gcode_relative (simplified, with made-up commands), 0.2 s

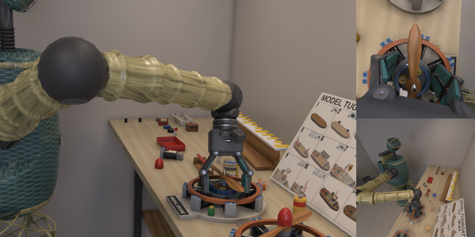R 622 -452 53, -4 -33 -94, -99 12 0, 89. Camera 287 -1454 457, 20 96 -21, 98 -20 4

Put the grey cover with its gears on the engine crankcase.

G91 G1 X0.2 Y-0.6 Z0.2 A0.0 B0.0 C0.0 S98.8
